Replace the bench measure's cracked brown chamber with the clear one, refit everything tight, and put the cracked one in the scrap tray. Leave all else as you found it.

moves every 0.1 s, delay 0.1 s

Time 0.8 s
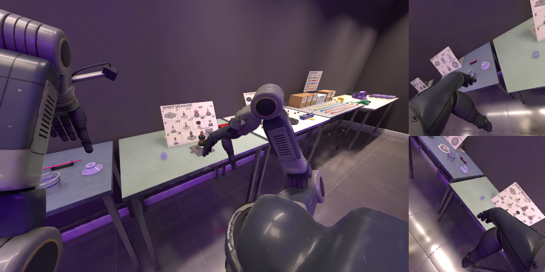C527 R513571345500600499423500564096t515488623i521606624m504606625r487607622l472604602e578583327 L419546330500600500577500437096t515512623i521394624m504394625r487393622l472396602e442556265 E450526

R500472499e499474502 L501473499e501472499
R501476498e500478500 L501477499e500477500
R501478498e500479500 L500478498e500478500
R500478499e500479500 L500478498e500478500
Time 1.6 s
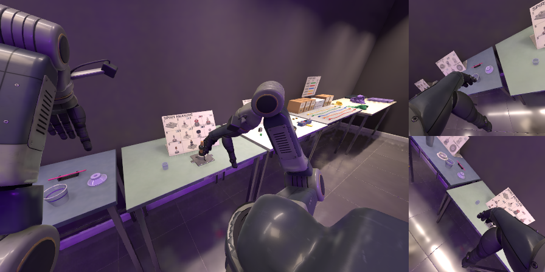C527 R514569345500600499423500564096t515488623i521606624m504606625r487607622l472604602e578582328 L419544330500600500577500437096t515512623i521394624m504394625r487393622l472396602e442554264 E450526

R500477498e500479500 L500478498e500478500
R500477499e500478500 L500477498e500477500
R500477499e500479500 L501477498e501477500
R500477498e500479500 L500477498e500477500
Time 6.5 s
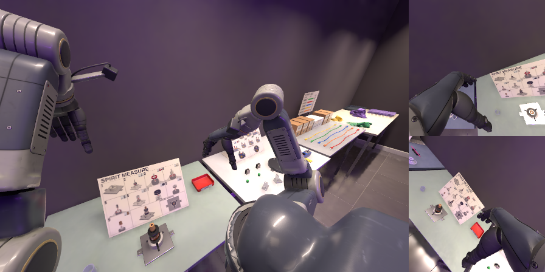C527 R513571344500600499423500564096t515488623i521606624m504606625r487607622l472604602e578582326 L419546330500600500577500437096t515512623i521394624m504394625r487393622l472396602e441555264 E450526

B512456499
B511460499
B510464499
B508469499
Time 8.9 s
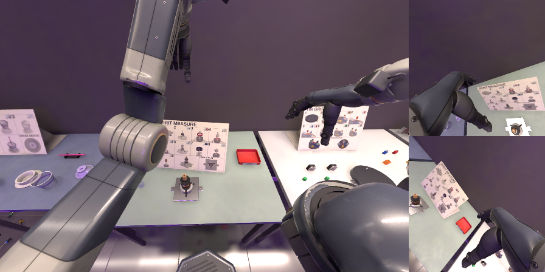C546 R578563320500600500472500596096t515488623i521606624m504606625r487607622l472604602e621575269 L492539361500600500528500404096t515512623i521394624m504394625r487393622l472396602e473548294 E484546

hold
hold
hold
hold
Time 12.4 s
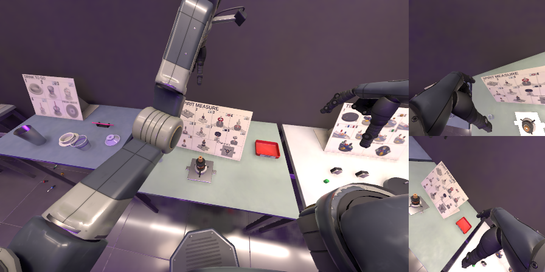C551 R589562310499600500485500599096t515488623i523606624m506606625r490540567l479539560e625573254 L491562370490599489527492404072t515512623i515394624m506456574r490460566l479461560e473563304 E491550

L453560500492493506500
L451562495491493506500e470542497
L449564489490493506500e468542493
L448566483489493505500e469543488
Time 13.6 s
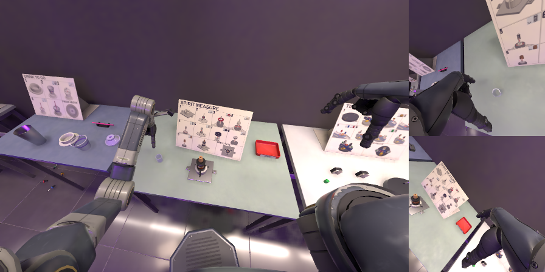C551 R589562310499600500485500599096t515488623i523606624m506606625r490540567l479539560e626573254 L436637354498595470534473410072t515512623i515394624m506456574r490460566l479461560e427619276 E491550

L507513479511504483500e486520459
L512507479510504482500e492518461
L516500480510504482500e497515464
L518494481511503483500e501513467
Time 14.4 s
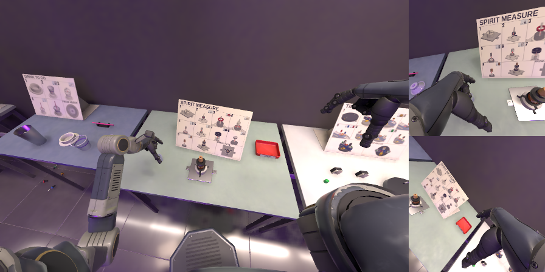C551 R589562310499600500485500599096t515488623i523606624m506606625r490540567l479539560e626573254 L449638340542591498516491402072t515512623i515394624m506456574r490460566l479461560e425631249 E491550

L511486492507500490500e507504487
L508489494505500493500e505503490
L505492495503500495500
L502495497
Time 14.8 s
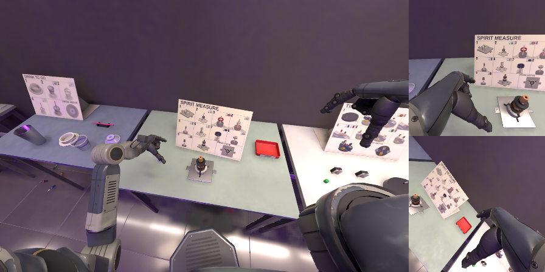C551 R589562310499600500485500599096t515488623i523606624m506606625r490540567l479539560e626573254 L455632338555583507515499401072t515512623i515394624m506456574r490460566l479461560e428633243 E491550

hold
hold
hold
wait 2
L498499497
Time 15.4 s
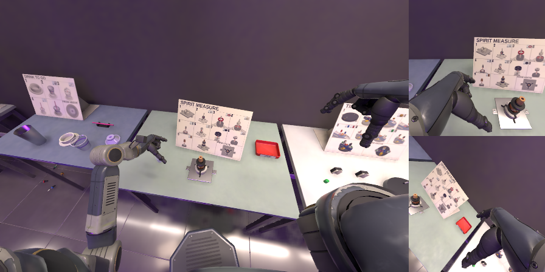C551 R589562310499600500485500599096t515488623i523606624m506606625r490540567l479539560e626573254 L456631337556582508515499401072t515512623i515394624m506456574r490460566l479461560e428633242 E491550

hold
hold
hold
R487508502500495500500t500506501i500490501m500493500e500500495 L503515497503500487500t500494502i500506502
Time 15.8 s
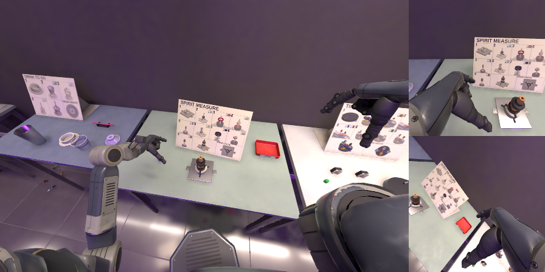C551 R589562310499600500485500599096t515488623i523606624m506606625r490540567l479539560e626573254 L456630337556582508515500401072t515512623i515394624m506456574r490460566l479461560e429633242 E491550

R475517506500490500500t500512501i500485501m500488500e500506497 L508532494505501473500t500488502i500511502
R465525508501486500500t500512501i501487500m500488500e497514508 L515545493506501463500t500489501i500512501
R458530510501484500500t500513500i501489500m500488500e496511510 L522551494506500458500t500493501i500507501
R455531512500483500500t500512500i500488500m500488500e497511512 L530547496506499460500t500483501i500516501m500500498r500500498l500499498
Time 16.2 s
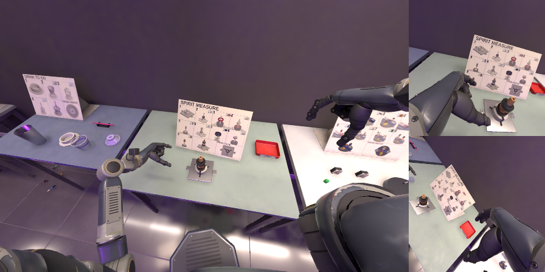C550 R580569313500600500472500596079t515499624i523591625m506595625r490540567l479539560e625576255 L461642335581557511513500401055t515502625i515406626m506456574r490460566l479461560e443636232 E491550

R455531512500482501500t500513500i500488500m500488500e494515520 L537538499506499466500t500498499i500503499m500501500r500500499l500499500
R454532512500482501500t500512500i500494500m501488500e491521527 L538528501504499474500i500498499m500500501
R452534513501481500500t500509500i500495500m501495500e488521530 L534517502502500483500t500504499i500497499m500500501r500500501l500500501
R450535513501480500500t500503500m500495500e485520531 L523507501501500491500t500501500i500498500
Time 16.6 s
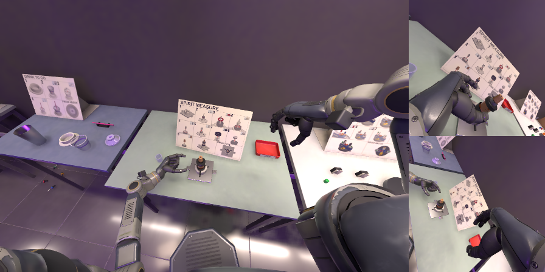C551 R560583319500600499447501585050t515514624i524578625m506580625r490540567l479539560e622582263 L477657335599508515515501401046t515495625i515412626m506457574r490460565l479460559e448636229 E491550

R449536513501480500500t500502500i500497500e483520532 L510502500
R449536513501480501500t501510498i499494499m500493498r500500498l500500499e476525533
R450535514500480501500t500501500i500499500m500499500r500500499l500499500e473525533
R450536514501480500500i500501500e473519531
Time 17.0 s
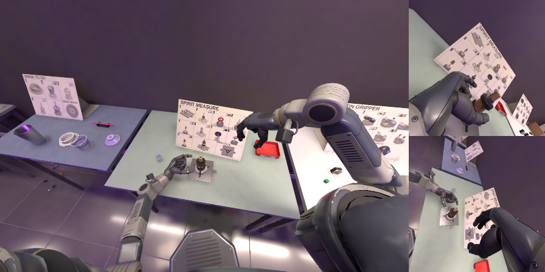C551 R539599325500600499424500565038t515521624i524573625m506574625r490540566l479539559e614591278 L483659336599500515515500401048t515497625i515410626m506457574r490460566l479461560e446636230 E491550

R450537514501480500500e473515529
R451537513501481501500e472513527
R453537513501481501500l500501500
R455538513501482500500
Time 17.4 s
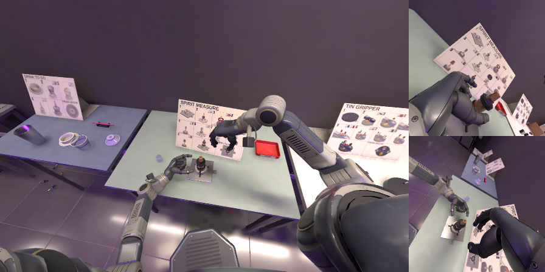C551 R517615331500600499408500539040t515519624i524574625m506574625r490540566l479538560e603598291 L483659336599500515515500401048t515497625i515410626m506457574r490460566l479461560e446636230 E491550

R458541513501484500500
R466540510501487501500
R478534506501491501500
R490523502501496500500e491505502
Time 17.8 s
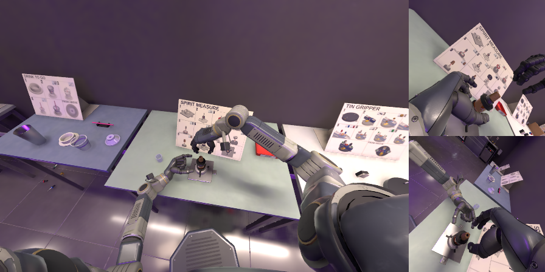C551 R499633336500600499401500515040t515519624i524574625m506574625r490540566l478539560e590603299 L483659336599500515515500401048t515497625i515410626m506457574r490460566l479461560e447636230 E491550

R497510500
hold
hold
hold
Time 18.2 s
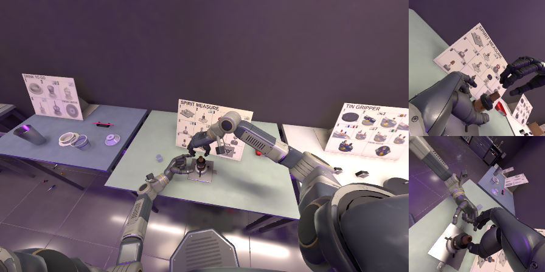C551 R496639337500600500401500512040t515519624i524574625m506574625r490540566l478539560e588604300 L483659336599500515515500401048t515497625i515410626m506457574r490460566l479461560e446636230 E491550

hold
hold
R500499498
hold
R500499499
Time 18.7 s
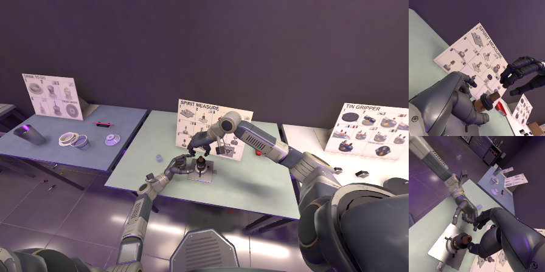C551 R496639337500600500401500512040t515519624i524574625m506574625r490540566l478539560e588604299 L483659336599500515515500401048t515497625i515410626m506457574r490460566l479461560e446636230 E491550

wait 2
R501508500500499500500t500505500i500496500m500496500 L509500500t500497500i500503500
R502518501m500495500 L519500502
R502522501t500505500i500496500m500495500 L523501503t500497500i500503500
R502521501t500504500i500496500m500495500 L522501503t500497500i500504500
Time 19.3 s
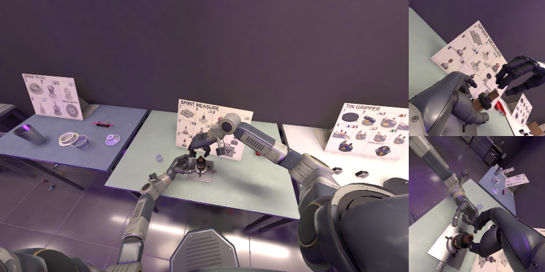C551 R497643338500600500401500511033t515523624i524571625m506571625r490540566l478539560e587606298 L488659336599500514514500401045t516495625i515413626m506457574r490460566l479461560e446636230 E491550

R501516500t500504500i500496500m500495500 L517500502t500497500
R500511499t500504500i500496500m500495500 L511500501t500497500i500504500
R500505499t500504500i500496500m500495500 L505500500t500497500i500504500
Rt500505500i500496500m500495500 Lt500497500i500504500
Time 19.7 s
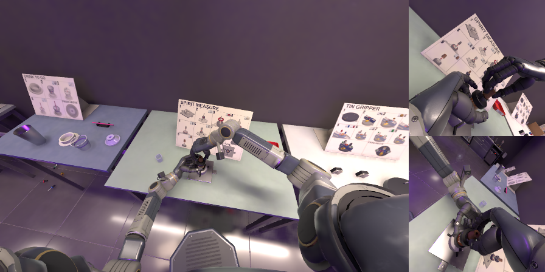C551 R497650338500600499401500511023t515527624i524566625m506565625r490540566l478539560e587609296 L495660338599500514514500401040t516491625i515417626m506457574r490460566l479461560e444636232 E491550

Rt500504500i500496500m500495500 L500499499t500497500i500504500
Rt500499500i500495500m500495500 Lt500497500i500505500
Ri500495500m500500499 Lt500497500i500505500
Ri500497500 Lt500496500i500506500
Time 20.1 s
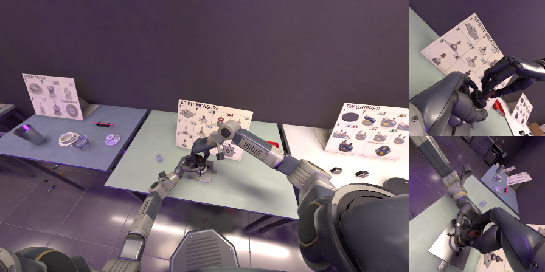C551 R497650338500600500401500511017t515529625i524561625m506561626r490540566l478539560e587609295 L496660338599500515515500401033t515488625i515422626m506457574r490460566l479461560e444636232 E491550

Rt501513497i499498499m500495498r500500499l500500499 Lt500496500i500501500
R500500499t501521494i499494498m499490497r500500497l501500497 Lt500496500
Rt501514496i499496498m500493498 L500501498t500495499i500508498
Rt501515495i499494497m500493497r500500497l501501497 L500502499t501486497i502518496m500500497r500500497l500500498
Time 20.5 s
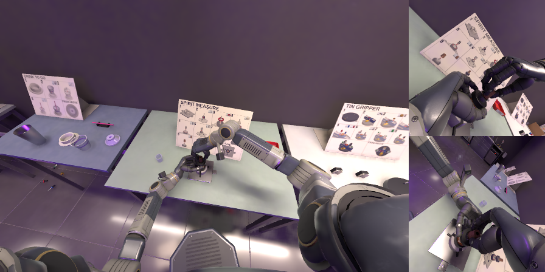C551 R497650338500600500401500511014t515531624i524560625m506559625r490540564l479539558e587609295 L496660338599500515515500401030t515485625i515423626m506457574r490460566l479461560e444636232 E491550

R499498499t502517494i499493497m500491496r500500497 Lt501477495i503527493
R499496499t502519494i498492497l500500498 L500501499t501475494i503527492m500500497r500500497l501500497
R499494499r500500497l500500498 Lt500475494i503527492m500500497r500500497
R500492499t502521493i498491497m499489495l500500498 Lt500474494m500500497r500500497l501499498
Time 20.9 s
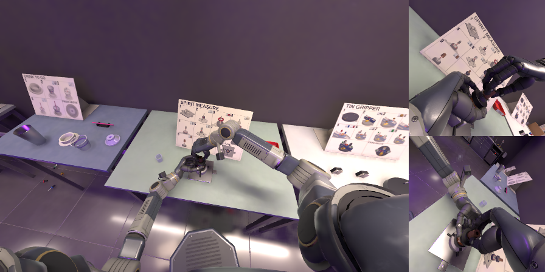C551 R497650338500600499401500511013t515531624i524560625m506559625r490540561l479540555e587609296 L496660338599500514514500401027t516483624i515426625m506456571r490460563l479460557e443636232 E491550

R500491499t502523491i498489496m499488494r500501497l500501498 Lm500500497r500500497l501499498
R500493499t502524491m499488494l500501498 Lm500500497r500500497l500500498
R500492499i498489496m500488494l500501498e502494504 Lm500500497l500500498
R500489499t501516495i499492498m500491496r500501499 Lm500500497r500499497l500500498
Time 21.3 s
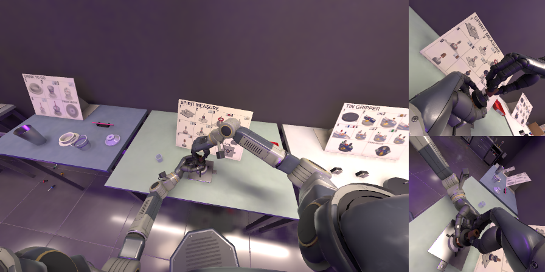C551 R497647338500600500401500511011t516533624i523560625m506558625r490541557l478541552e587607297 L496660338599500515515500401027t516483624i516426625m506456567r490460559l479460554e443636233 E491550

R500492498l500501499
Rr500501499 Lm500499498l500499498
Rr499501499
Lm500499498r499499499
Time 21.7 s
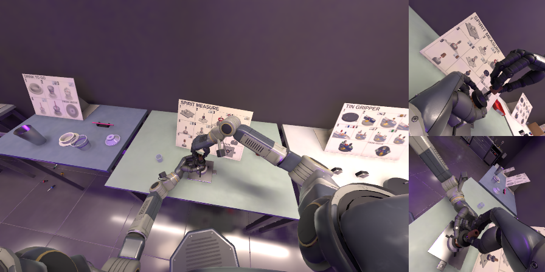C551 R497645338500600500401500511012t516532624i524560625m506558625r490542556l478542551e587606298 L496660338599500514514500401027t516483624i516426625m506456564r490459557l479459552e443636233 E491550

R501499499 Lt500481496i502520495m500500499r500499499
R509493495500498500500 Lt500493499i501507499m500500501r501500500
R519489490500496500500 L499499498t500501500i500499500r500501501
R532493483500495500500 L499498498t500502500i500498500
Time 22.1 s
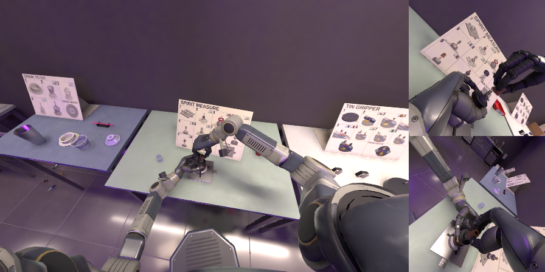C551 R500643337500600500400500509012t516532624i524560625m506558625r490542556l478542551e589606297 L496660338599500514514500401029t517484624i516425625m506455563r491459556l478459551e443636232 E491550

R542501477500494500500t501518494i498491497m500490495r500501500e527505468 L500496499t500503500i500498500
R545511476500493500500e526506462 L500492499t500503500i500497500
R542520477500492500500t501521493i498490496m499489494e519508460 L500488499500501499500
R533532482500492500500t501523492i498489496m499488494e510510466 L499491500500508499500t499501500m500501504r500500503l500501503
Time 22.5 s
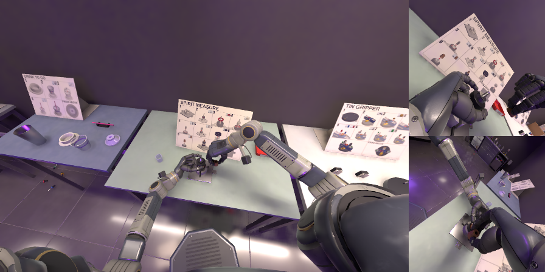C551 R518645328499600500400499500012t516532624i523560625m507558625r490543556l478542551e599608284 L496658338599500514514500401034t516487624i516422625m506455564r490460557l478459551e444636232 E491550

R523543487500492499500t501524491i498488496m499487494e503511474 L499497502500515500500t499500500i499499500m500501507r500501504
R513550493499493499500t501521492i499490496m500489494e496511484 L498500504500520500500t499499500m500501507l501503504
R506551497499493499500t502523492i498489496m499488494e491511493 L498500504500522500500m500500505r500500505l501501504
R502543498500494500500t502524491m499487493e491509498 L499500504500522500500i500499500m500500503l500500504
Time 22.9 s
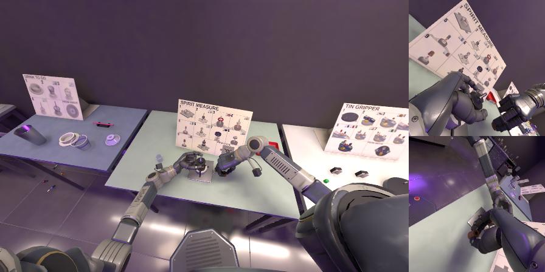C551 R527665324500600500401500488012t515532624i524559625m507558625r490543556l478542551e601613271 L496657339600500490490500400034t516487624i515421625m506457571r490461561l479461555e434634243 E491550

R500533498501496500500 L500499503500522500500m500500502r500499503
R500521498501498500500 L501498502501519500500r500500502l500500502
R501512498t501517494i499492497m500490495 L501498501501515500500
R500505499 L500498500500509500500r500500501
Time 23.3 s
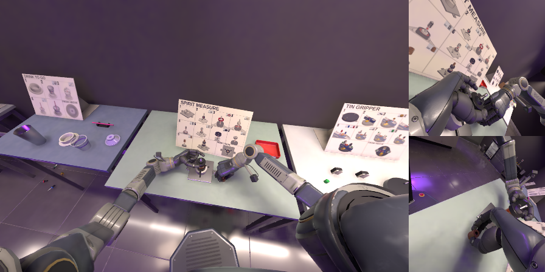C551 R527678323499600500401499483012t515532624i523560625m506558625r490543556l478542551e598617270 L496657339592500461461501408034t515487624i515420625m506457574r490460565l478461559e428626264 E491550

hold
hold
hold
R500499499t501509498i499496499m499495498 L500500498500499500500t500495500i500505500
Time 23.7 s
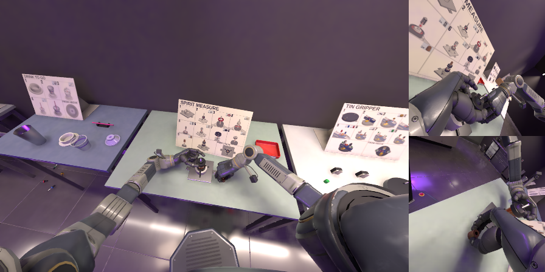C551 R527679323499600500401499483012t515532624i524559625m507558625r490543556l478542551e597617270 L495656339590499456456500410034t515487624i515420625m506457574r490460566l478461559e429623271 E491550

R500499499500499500500t500500501i500499500m500499500
Rt500499500i500501500m500502500 Lt500495500i500505500
R500499499500501499500t500498500i500503500m501503500 Lt500496500i500505500
R500498499t500497499i500504500m500504500 Lt499496500i500505500
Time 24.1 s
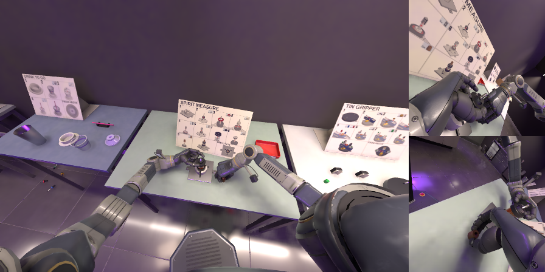C551 R527678323500600500402500482016t515529625i524560625m507560625r490543556l478542551e597617270 L496657339590499457457500410026t516482624i515425625m506457574r490460566l478461559e429623270 E491550

R500495499500500500500t500493499i500508500m500510500r500499502l500499501 Lt499496500i500505500
R500485499t500486500i500516500m500517500r500500504l501498504 Lt499496500i500505500
R499473499t500480500i500522500m500522500r500499503l500499503 Lt500495500i500505500
R498460499500503500500t500485500i500516500r500498506l501498505 L500500499i500505500
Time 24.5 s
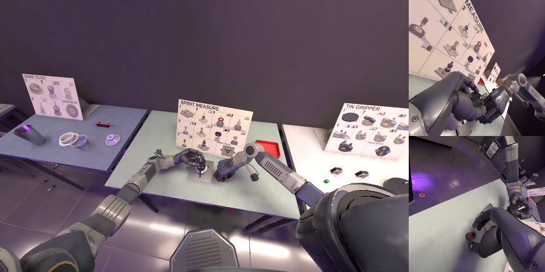C551 R527674323500600500401500483040t515519624i524574625m507574625r490542559l478541553e598616270 L496657339590499457457500410020t516479625i515431625m506457574r490460566l478461559e429623270 E491550

R497450501500507500500l500500503e511488506 Lt499495500i500505500
R493446503500516500500r500499505l500500503e510489505 Lt499495500i500506500
R487448504500526500500r500500502l500500502 Lt499495500i500501500
R481459506500537500500r500500502e491510496 L500501498t499498499i500503499
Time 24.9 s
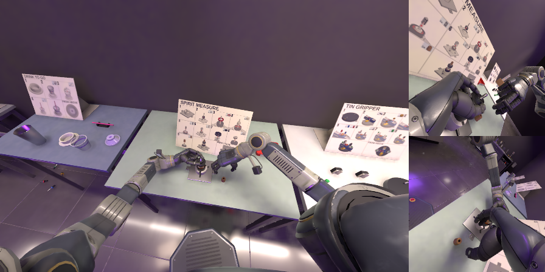C551 R525652324500600500400500501064t515507624i524586625m507586625r490540565l478540558e602612271 L496656339590499457457500410014t516475625i515435626m506457574r490460566l478461559e429623270 E491550

R477470509500545500500e468532489 Lt500481494i503519493m500500499r500500499l500500499
R476482511500550501500l501500501e456537491 L499501497500495501500t502466486i506534484m500500497r500500497l501500497
R476491511500553501500e456528500 L499501496500488501500t504456478i509543475e493514468
R476496510500550500500 L499501494500482500500m500500497r500500497l501499497e498519455
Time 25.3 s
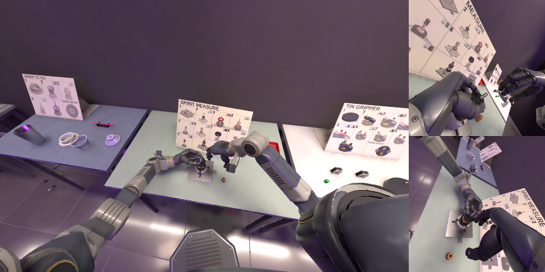C551 R516641329500600500424500565064t515507624i524586625m507586625r490540566l478540559e591622268 L496657339592500462462500408010t517472624i516436625m506457572r490460564l479461557e428624268 E491550

R478498510500546500500 L500501494500479500500t503459479m500500497r500500497
R480501510500545500500l500499500 L501501495500477500500t503461481m500500497r500500497l500500498
R481503509500544499500e462497536 L501501496500477500500t503464482m500500497r500500497l500500498
R482503508500543499500e462491540 L502501497500477500500i509547473m500500497r500500497l500500498
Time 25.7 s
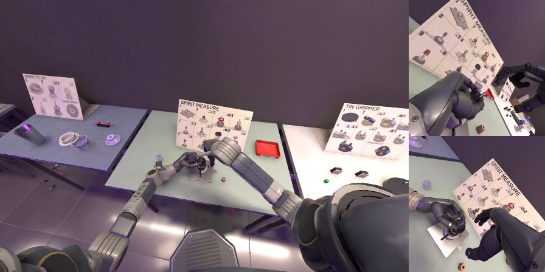C550 R507640334499600499485501599064t515507624i524586625m507586625r490540566l479539559e575628276 L496657338600500491491501400008t517468623i515433626m507456568r490460560l479460555e431633247 E491550

R484503507501539500500e462490534 L502501498500479500500
R486504506501535500500e464491526 L501500497500481500500m500500497r500499498l500499498
R487503506500532500500e460496513 L501500497499482500500
R490501504500524501500e456507488 L501500497499485500500
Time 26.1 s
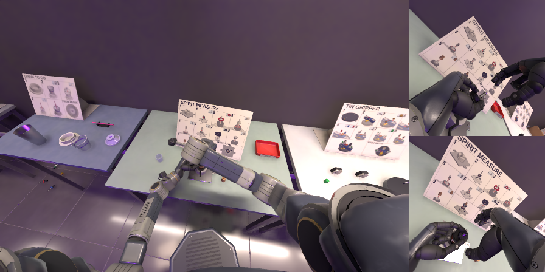C551 R500641337500600500541500591064t515507624i524586625m507586625r490540566l478539559e558624290 L496657338598500520520501402008t517468623i516433626m507456565r490460558l479459552e446636230 E491550

R496503500500516500500e461514472 L500501498500489500500i509547473m500499499r499499499l500499499
R500506499500512499500e471511474 L500501498500490500500
R500505500500510500500e476506482 L500501498500491500500
R499503501500510500500e478503485 L501501498500491500500m500499499r500498499
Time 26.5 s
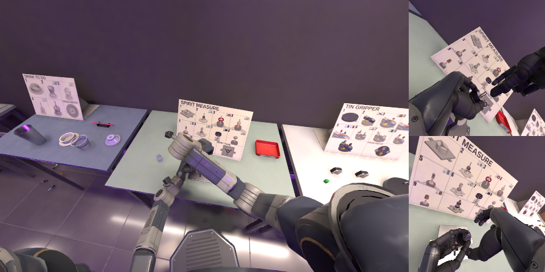C550 R498643338500600500563500578064t515507624i524586625m507586625r490540566l478539559e542628283 L496657338593499536536500407009t517468623i515433626m507455563r490459557l478458551e456635223 E491550

R498503501501511500500e478501487 L501500499500490501500
R499502500501508500500 L501500498500488500500
R500501499500503500500e493500496 L501501497500486500500
R501500499500501500500 L501501498500488500500
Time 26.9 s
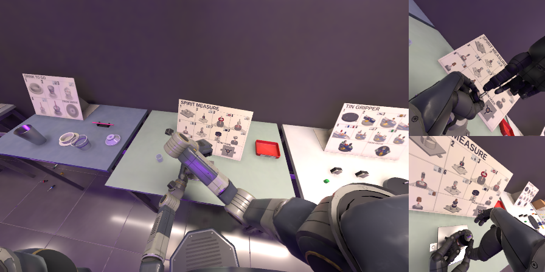C550 R498644339500600500572500569064t515507624i524586625m507586625r490540566l478539559e534628278 L497657338587499549549501413009t517468623i515433626m507455562r490457556l478458551e464633218 E491550

R501500499
hold
hold
Rt500501500i500499500m499499500 Lt501466484i509545474
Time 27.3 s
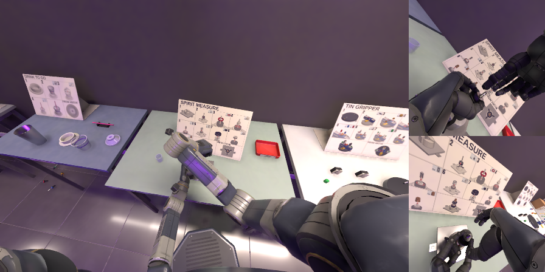C550 R497644339500600500573500569064t515507624i524586625m507586625r490540566l478539559e533628277 L496657338583499556556501417009t517468623i515433626m507455562r490457556l478458551e471630217 E491550

R500500500t500506500i500495500m499495500 Lt500483494i504524491
R500501500 Lt500500499i500499500
R500503499t500505500i500495500m500495500 L500500499t500501500i500498500
R500505499t500504500i500495500m500495500 L499499498t499501500i499496500
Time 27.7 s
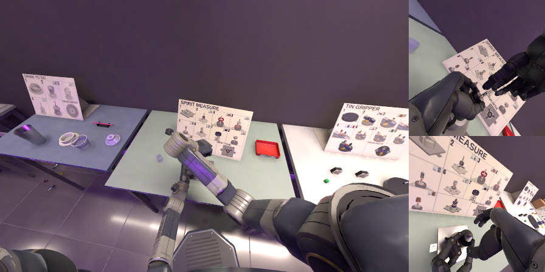C550 R497645339500600500573500569055t515512624i524581625m506582625r490540566l478539559e533628277 L496657338583499556556501417012t518471623i516433626m507455562r490457556l478458551e471630216 E491550

R500508499t500504500i500495500m500495500 L494498496500501500500t500502500i500496500
R500511499t500504500i500495500m500495500 L488498493500503500500t499509501i500492500m500501503r500502502l500501502
R500513499t500504500i500495500m500495500 L482498490500506500500t498520500i500483499m500502507r500501504l500501503
R500513498t500504500i500495500m500495500 L478499489500508500500t498518501i499486500m500502507r500503504l501502506
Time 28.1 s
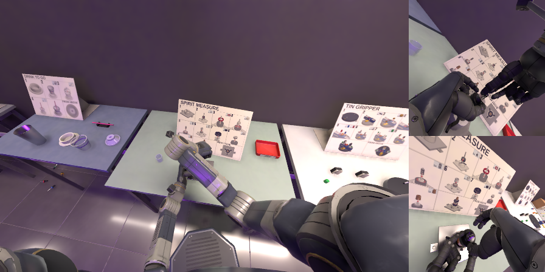C551 R497649339500600500573500569044t515516624i524575625m506575625r490540566l478539559e533629276 L493656335585500553553500415022t517477624i516425626m507455564r490458557l478459552e469631215 E491550

R500511499t500504500i500495500m500495500 L479499493500509500500i500493500m500501507r500501506
R500509499t500504500i500495500m500495500 L484501497500510500500i500499500m500500505r500500504l500500503
R501505499t500504500i500495500m500495500 L491503503500513500500t500501500r500500504l500500502
Rt500504500i500495500m500495500 L496505508500516500500l500500502
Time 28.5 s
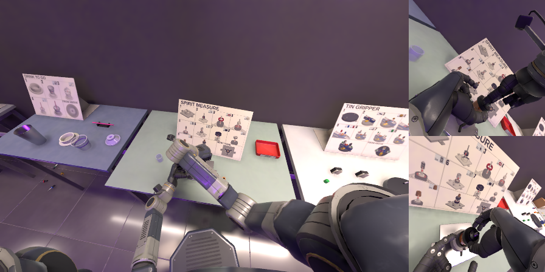C550 R497654339500600500572500569033t515521624i524569625m506569625r490540566l478539559e535630274 L485657333592500540540500408041t515492624i515415625m507457573r490459563l478460557e463632216 E491550

R501500500t500504500i500495500m500495500 L497507510500518500500r500500502
R500501499t500504500i500495500m500495500 L498507509500517500500m500500501
R500501499t500505500i500495500m500495500 L506504506500511500500r500500501
Rt499500500i500497500m501500500 L515500503
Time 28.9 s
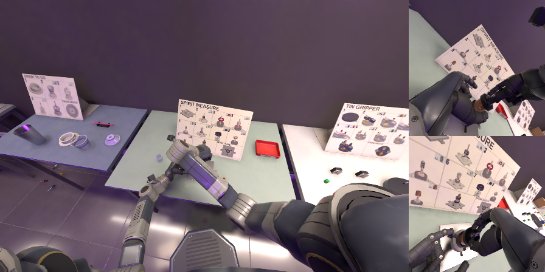C551 R497654338500600500573500569023t515525624i524563626m506564626r490540566l478539559e535630274 L484660336599499516516500401041t515492624i515415625m507457574r490460566l478460559e449636229 E491550

Rt500507498i499497499m500496498r500500499 L519499501
R501500498500498500500t501515496i499495498m500493497r500500497l501501498 L520499501
R501500499500488500500 L519500502
R500500499500476500500i499494498m500492497r500500497l501501497 L515500502
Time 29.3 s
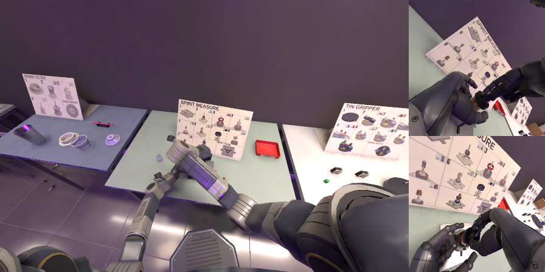C551 R497654339500600500570500571020t516527624i524562625m506563625r490540564l479539558e535630274 L492659337599499515515500401041t515492624i515415625m507457574r490460566l478460559e446636231 E491550

R500499499500462500500i499493498r500500497 L509499500
R500499499500451501500t499514497m500491497r500500497l500500498 L504499499
R501499498501447501500t499516495i498492497m499490496r500500497l500500498
R501499499501448500500t500520494i498491497m499489496r500500497l500500498
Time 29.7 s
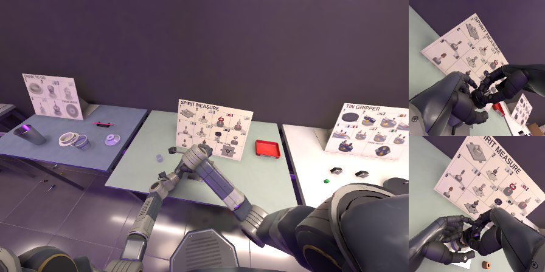C551 R497654338500600499515501599020t516527624i524561625m506563625r490540561l479540555e545634265 L496660338599499515515500401041t515492624i515415625m507457574r490460566l478460559e446636232 E491550

R500499500501448500500l500501498
R500499500501448500500t499519494r500501497l500501498e513500500
R501499500501448501500l500501498
R501499500500448501500
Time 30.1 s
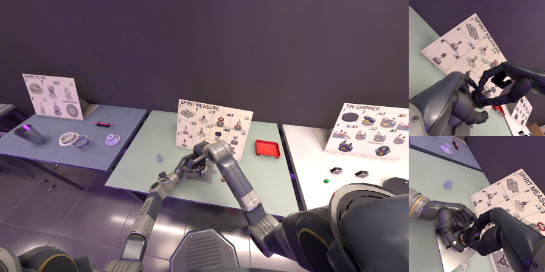C551 R497654338501600500441501580019t517528624i524561625m505563626r490541558l478541552e552635260 L496660338599499515515500401041t515492624i515415625m507457574r490460566l478460559e446636232 E491550

R500500500500447500500r500501499l500501499
R501500500500446500500
R501500499500445500500
R500500499499445500500t498519494r499502499
